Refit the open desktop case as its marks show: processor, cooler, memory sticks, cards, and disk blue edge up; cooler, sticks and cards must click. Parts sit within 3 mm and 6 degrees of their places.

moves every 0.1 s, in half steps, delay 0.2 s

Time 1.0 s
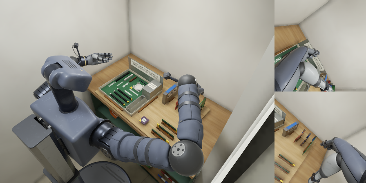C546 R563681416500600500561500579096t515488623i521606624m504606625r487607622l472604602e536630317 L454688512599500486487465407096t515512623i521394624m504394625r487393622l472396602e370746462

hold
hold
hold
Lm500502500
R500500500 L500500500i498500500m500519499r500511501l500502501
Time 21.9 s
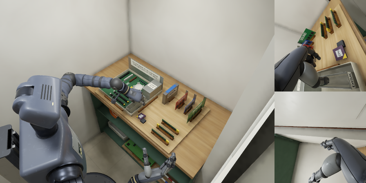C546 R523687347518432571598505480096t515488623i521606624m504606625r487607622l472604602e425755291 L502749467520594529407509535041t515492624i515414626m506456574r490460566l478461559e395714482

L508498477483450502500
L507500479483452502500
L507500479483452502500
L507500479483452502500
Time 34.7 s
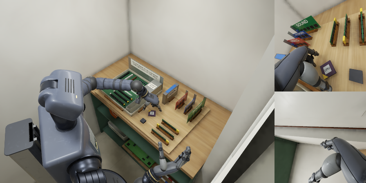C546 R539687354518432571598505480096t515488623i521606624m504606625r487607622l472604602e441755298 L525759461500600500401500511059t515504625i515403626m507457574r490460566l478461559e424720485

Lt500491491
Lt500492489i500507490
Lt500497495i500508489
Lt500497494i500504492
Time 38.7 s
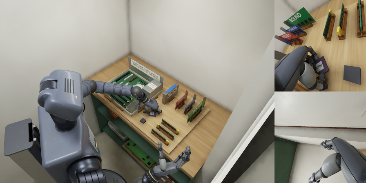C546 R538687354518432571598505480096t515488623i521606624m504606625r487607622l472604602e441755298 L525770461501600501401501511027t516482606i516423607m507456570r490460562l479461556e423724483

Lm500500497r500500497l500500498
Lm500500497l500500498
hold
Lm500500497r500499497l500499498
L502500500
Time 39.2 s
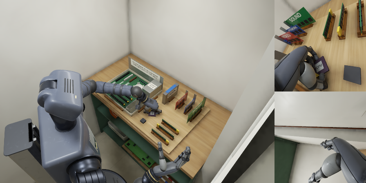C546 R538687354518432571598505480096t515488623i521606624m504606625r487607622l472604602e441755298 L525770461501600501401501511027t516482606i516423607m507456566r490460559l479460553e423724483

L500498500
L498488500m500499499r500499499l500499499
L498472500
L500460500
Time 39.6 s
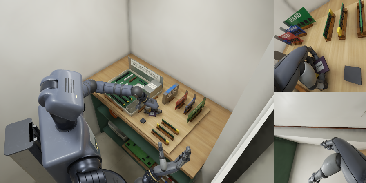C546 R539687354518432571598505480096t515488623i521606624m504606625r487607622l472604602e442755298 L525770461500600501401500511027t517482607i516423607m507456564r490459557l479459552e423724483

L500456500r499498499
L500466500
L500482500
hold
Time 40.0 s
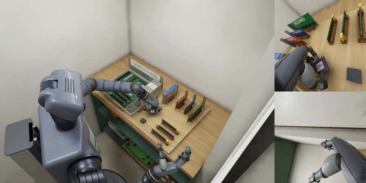C546 R539687354518432571598505480096t515488623i521606624m504606625r487607622l472604602e442755298 L525761461500600501401500511027t517482607i516423608m507455563r490457556l478458551e424722485

hold
hold
L500464500
L500428502
L497406514500496500500
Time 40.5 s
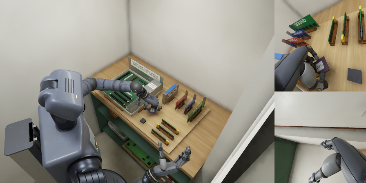C546 R539687354518432571598505480096t515488623i521606624m504606625r487607622l472604602e441755298 L524758460500600500401500511027t517482607i516423608m507455563r490457556l478458551e424721485

L489410526498488500500
L477438558499474498500
L464474588499462496500
L458494603499458496500
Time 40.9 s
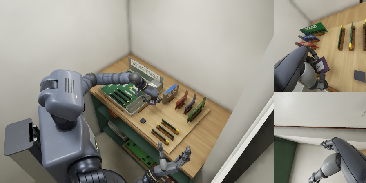C546 R539687354518432571598505480096t515488623i521606624m504606625r487607622l472604602e441755298 L522741467501600500400501501027t517482607i516423608m507455563r490457556l478458551e423713489

L460500603499458496500
L462502604501456496500
L461500602501456496500
L460500603499456496500
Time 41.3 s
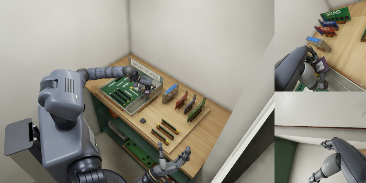C546 R539687354518432571598505480096t515488623i521606624m504606625r487607622l472604602e441755298 L514740489504600500405504470027t517482607i516423608m507455563r490457556l478458551e410707492

L460502603499456498500
L461508602500458498500
L465522592501460496500
L476556562501472496500t499496499i501506498m500499499
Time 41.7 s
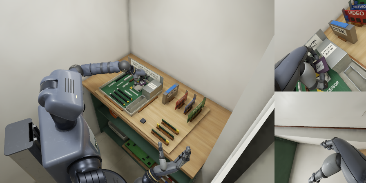C546 R539687354518432571598505480096t515488623i521606624m504606625r487607622l472604602e441755298 L505741512507600501419506441027t517482607i516423608m507455563r490457556l478458551e402701493

L488584530500486498500e496520493
L496586509
L500566500
L500536498
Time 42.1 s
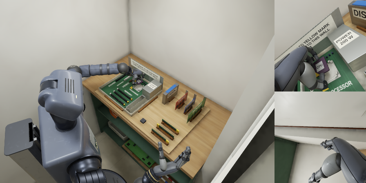C546 R539687354518432571598505480096t515488623i521606624m504606625r487607622l472604602e442756298 L502755521508600502428507431027t516481607i516423608m507455562r490457556l478458551e400704492

L500512498
hold
hold
L498506500500498502500
L498512500
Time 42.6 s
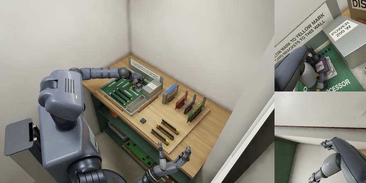C546 R539687354518432571598505480096t515488623i521606624m504606625r487607622l472604602e442756298 L502760520508600503428508431027t516481607i516423608m507455562r490457556l478458551e400707491

L498514500500498500500
L498512500
L500510500
L500510500
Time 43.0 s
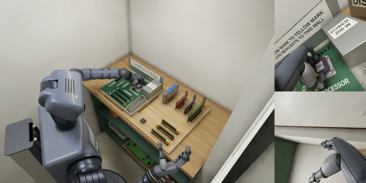C546 R539687354518432571598505480096t515488623i521606624m504606625r487607622l472604602e442756298 L501763520508600502429507430027t516481607i516423608m507455562r490457556l478458551e400708490

hold
hold
L500500498
hold
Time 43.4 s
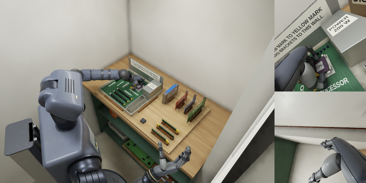C546 R539687354518432571598505480096t515488623i521606624m504606625r487607622l472604602e442756298 L501764520508600503429507430027t516481607i516423608m507455562r490457556l478458551e401709490

Lt499497500i500504499
L500500500t500499500i500502500
Lt500501500i500499500
Lt500502500i500498501
Lt499505503i499495504m500500501
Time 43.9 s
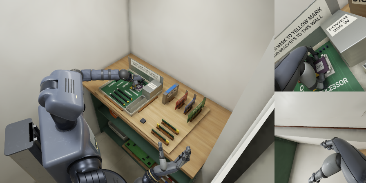C546 R539687354518432571598505480096t515488623i521606624m504606625r487607622l472604602e442756298 L502764520508600502429507430028t516482607i516423608m507455562r490457556l478458551e401709490

Lt499506506i499494507m500501505r500500503l500500503
Lm500502507r500502506l500501503
Lt499504504m500502507r501504505l501502506
Lt498505504m500501507r500502505l500501503
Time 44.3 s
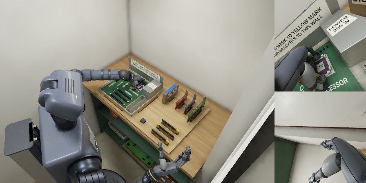C546 R539687354518432571598505480096t515488623i521606624m504606625r487607622l472604602e442755298 L502764520508600503429507430034t515486610i515417613m507455565r490457558l478458552e401709490

Lt498506504r500499503l500500503
Lt499507503r500499503l500500502
Lr500500502
Lt500508502
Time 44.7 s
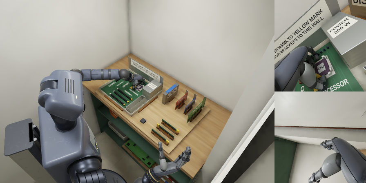C546 R539687354518432571598505480096t515488623i521606624m504606625r487607622l472604602e442755298 L502763520508600503429507430034t514486614i515417615m507457573r490459563l478460557e401708490

L496508499t501508502m500500501r500501501l500500501
L496484499t501509501
L500454500500502500500t501504500r500500501l501501501
L505428497500512500500t500498499
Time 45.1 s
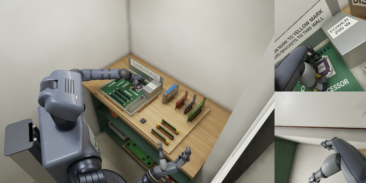C546 R539687354518432571598505480096t515488623i521606624m504606625r487607622l472604602e442756298 L501762520507600502429507430041t515493616i515417615m507457574r490460565l478460559e401708491

L508428492502526500500t500496499
L510442492502534500500t500496499
L512458493502538500500
L514468493502538500500
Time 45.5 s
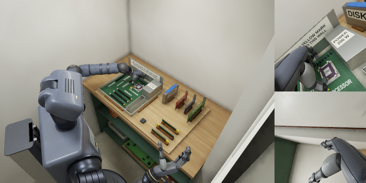C546 R539687354518432571598505480096t515488623i521606624m504606625r487607622l472604602e442756298 L503748519507600502419507442039t515491614i515417615m507457574r490460566l479461559e400701493

L515472491502538500500
L513476491503540503500
L513478489503540503500
L513478491502540500500
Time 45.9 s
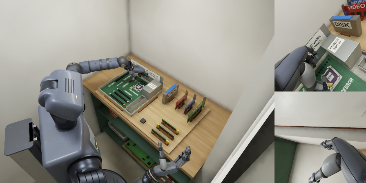C546 R539687354518432571598505480096t515488623i521606624m504606625r487607622l472604602e442756298 L506742517507600502406507468037t515489614i515417615m507457574r490460566l479461559e401699494

L515478491502538500500
L513478491501538502500
L513478491501540502500
L513476491504540501500
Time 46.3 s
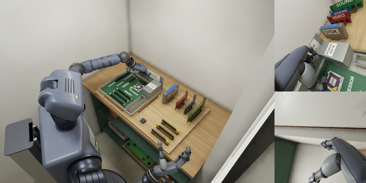C546 R539687354518432571598505480096t515488623i521606624m504606625r487607622l472604602e442756298 L509737515506600501400506496037t515489614i515417615m507457574r490460566l479461559e406700494

L515478491504538501500
L513478491502538500500
L513478491501540502500
L513478491501540502500
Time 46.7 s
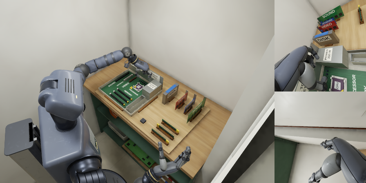C546 R539687354518432571598505480096t515488623i521606624m504606625r487607622l472604602e442756298 L511732513506600502403505525037t515489614i515417615m507457574r490460566l479461559e414702494

L515478491502538500500
L515478491504538501500
L513476491503538503500
L513476491501538502500
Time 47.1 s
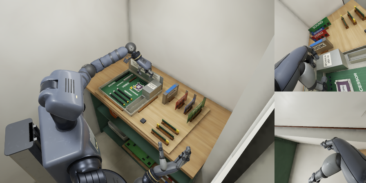C546 R539687354518432571598505480096t515488623i521606624m504606625r487607622l472604602e442756298 L514728512505600502415503552037t515489614i515417615m507457574r490460566l479461559e425702494

L513478491501538502500
L513478491504540501500
L513478491504538501500
L510482492501530502500
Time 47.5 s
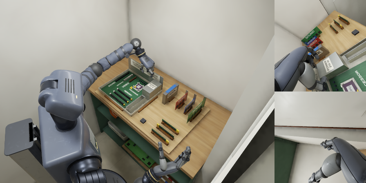C546 R539687354518432571598505480096t515488623i521606624m504606625r487607622l472604602e442756298 L517723510505600502433501574037t515489614i515417615m507457574r490460566l479461559e437699493

L510486494501522502500
L505492497502512500500
L500498500500504500500
L498500501
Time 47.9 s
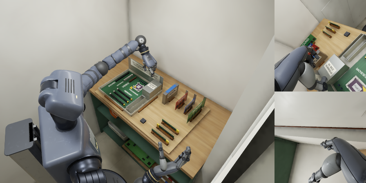C546 R539687354518432571598505480096t515488623i521606624m504606625r487607622l472604602e442756298 L519720508504600503447500585037t515489614i515417615m507457574r490460566l479461559e444695492

hold
hold
Lt500502502i500497503m499500504
Lt501509507i502490508m499495522
Lt501516510i506482510m498476542
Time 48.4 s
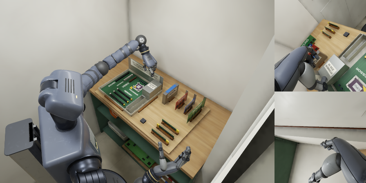C546 R539687354518432571598505480096t515488623i521606624m504606625r487607622l472604602e442756298 L519720508504600503447500585038t515490614i515416616m506457575r490460566l479461559e444695492

Lt499519506i505485506m500445544
Lt501513502i506490501m500447528
Lt499508499i504496499m503460509
Lt500503500m501482501
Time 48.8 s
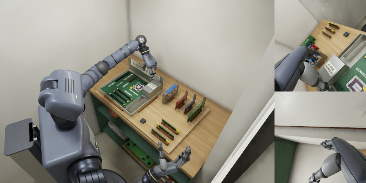C546 R539687354518432571598505480096t515488623i521606624m504606625r487607622l472604602e442756298 L519720508504600503447500585089t515509623i521398626m505411625r490460566l479461559e444695492

Lm501492500
hold
B501500501
B508500506
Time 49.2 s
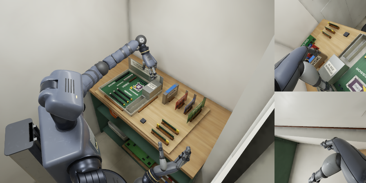C546 R539687354518432571598505480096t515488623i521606624m504606625r487607622l472604602e442756298 L519720508504600503447500585096t515512623i524394624m506394626r490460566l479461559e444695492

B521500515
B536501525
B548501534
B556502539
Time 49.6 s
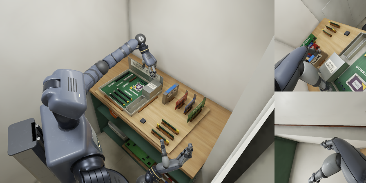C546 R545687361515431571599505484096t515488623i521606624m504606625r487607622l472604602e452755302 L519719515504600503444500583096t515512623i524394624m506394626r490460566l479461559e446695496

R503500505 L501502503 B559502541
B558502541
B553502537
B545502531
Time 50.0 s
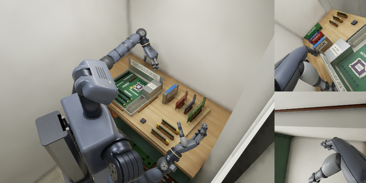C546 R567687388506432573600505496096t515488623i521606624m504606625r487607622l472604602e480756316 L523720537504600503434500575096t515512623i524394624m506394626r490460566l479461559e451695508

B533501522
B518500511
R496498491 L496496494
hold
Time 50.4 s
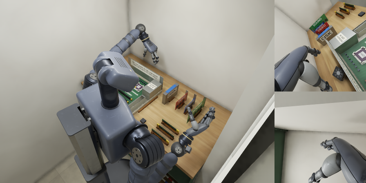C546 R578687405501432573600505503096t515488623i521606624m504606625r487607622l472604602e496756327 L523720551503600503429500571096t515512623i524394624m506394626r490460566l479461559e454695516

hold
hold
hold
hold
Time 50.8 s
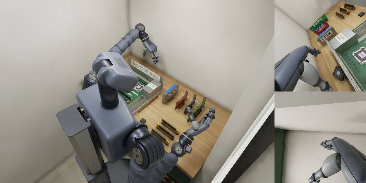C546 R577687404501432573600505503096t515488623i521606624m504606625r487607622l472604602e496756327 L522720549503600504429500571096t515512623i524394624m506394626r490460566l479461559e454695516

hold
hold
hold
L502500501
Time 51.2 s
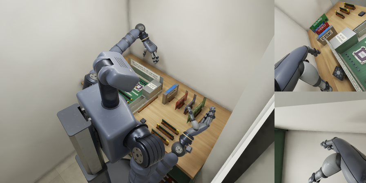C546 R577687404501432573600505503096t515488623i521606624m504606625r487607622l472604602e496756327 L523720550503600504429500571096t515512623i524394624m506394626r490460566l479461559e454695516

L502506501499494502500t500492501i500508501m500509500
L502516501496482503500t500489501i500512501m500512500
L504530502496470503500t500492501i500507501m500511500
L507540504496464503500t500495500i500504500m500504500
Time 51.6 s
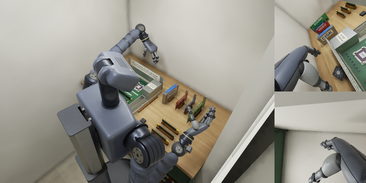C546 R578687404501432573600505503096t515488623i521606624m504606625r487607622l472604602e496756327 L523721550502600502425500566089t515505624i523402625m506401626r490460566l479461559e453696516

L505560503496470503500t500496501i500502500
L504586502496482503500t500492501i500505500m500502500r500500498l500500498
L502594501499492502500t500498500i500499500m500501500r499500500l500500501
L500580500t500496500i500501500m500503500r500500499l500500499
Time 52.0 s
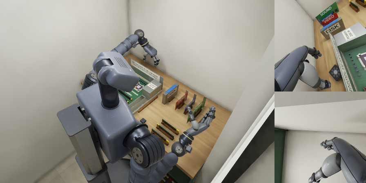C546 R578687404501432573600505503096t515488623i521606624m504606625r487607622l472604602e496756327 L524734550499600500413500549078t515499625i523407626m506405626r490460566l479461559e448703514

L500552500501500498500t500504499i500499500m500499500r500500501l500500501
L500522500m500499500
Lm500499500
hold
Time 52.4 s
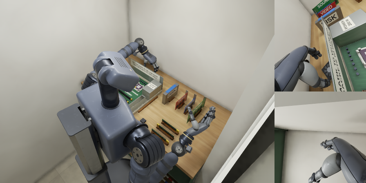C546 R578687404501432573600505503096t515488623i521606624m504606625r487607622l472604602e496756327 L524746550500600500413500548077t515499624i523406626m506406626r490460566l479461559e448708513

hold
L499522497
L500544496
L500550496
L499544497
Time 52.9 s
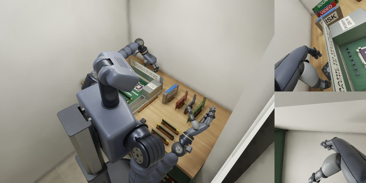C546 R578687404501432573600505503096t515488623i521606624m504606625r487607622l472604602e496756327 L524750550500600500413500549079t515500624i523406626m506406626r490460566l479461559e448710512

L499536497
L500530500
L500518500
hold
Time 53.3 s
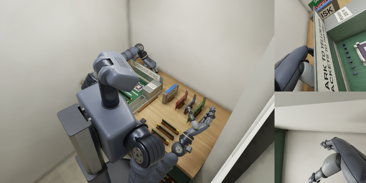C546 R578687404501432573600505503096t515488623i521606624m504606625r487607622l472604602e496756327 L524758550500600500413500549079t515500624i523406626m506406626r490460566l479461559e448713510

hold
Lt500495500i500503500m500504500
Lt500494500i500504500
Lt500494500i500504500m500505500
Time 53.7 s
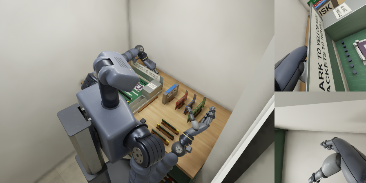C546 R578687404501432573600505503096t515488623i521606624m504606625r487607622l472604602e496756327 L524760550500600500413500549078t515500624i523407626m506407626r490460566l479461559e448713510

Lt500494500i500504500m500505500
Lt500495500i500504500m500505500
Lt499495500i500504500m500505500
Lt499495500i500504500m500505500
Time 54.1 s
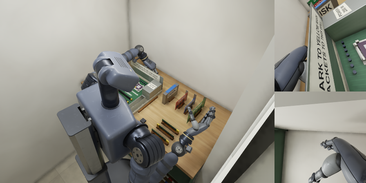C546 R578687404501432573600505503096t515488623i521606624m504606625r487607622l472604602e496756327 L524760550500600500413500549064t516492624i523412626m506413626r490460566l479461559e448713510

Lt500495500i500504500m500505500
Lt500496500i500504500m500505500
Lt500496500i500504500m500505500
Lt500501500i500499500m500505500
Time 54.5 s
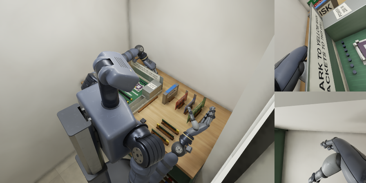C546 R578687404501432573600505503096t515488623i521606624m504606625r487607622l472604602e496756327 L524760550500600500413500549055t515487624i523416626m506419626r490460566l479461559e448713510

Lm500506500
Lt500499500i500501500m500501500
Lt501484498i500508499m500506498r500500499l500500499
Lt502470494i499515498m500511496r500500497l501500497
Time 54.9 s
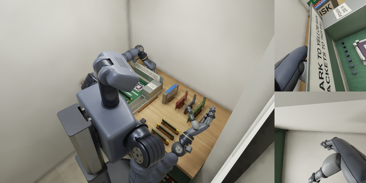C546 R578687404501432573600505503096t515488623i521606624m504606625r487607622l472604602e496756327 L524760550500600500413500549054t515489624i523416626m506423626r490460566l479461559e448713510

Lt503463490i499518497m499516494
Lt503465491m499517495r500500497
Lt503464490i499519497m499519494r500500497l501500498
Ll501500498
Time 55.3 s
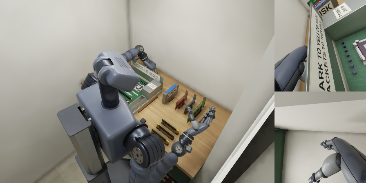C546 R578687404501432573600505503096t515488623i521606624m504606625r487607622l472604602e496756327 L524760550500600500413500548048t515484624i524419625m506423625r490460563l479461557e448713510

Lr500500497l500500498
Lr500500497l500500498
L500494500
L500470500t505463489r500499497l500499498
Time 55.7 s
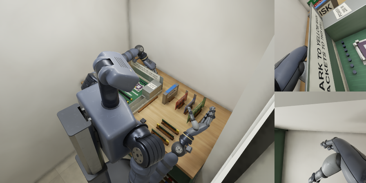C546 R578687404501432573600505503096t515488623i521606624m504606625r487607622l472604602e496756327 L524760550500600500413500548048t514485624i524420625m506424625r490460560l479461554e448713510

L500440500
L500414500500498500500e492466516
L501398498i498518497r500499499l500499499
L500390500
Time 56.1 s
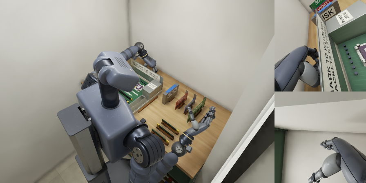C546 R578687404501432573600505503096t515488623i521606624m504606625r487607622l472604602e496756327 L524749550500600500412500548048t514484624i524420625m506424625r490459557l479460552e447709512

L498392499
L496392498r499499499l500499499
L490398488500502500500
L471430460500512500500
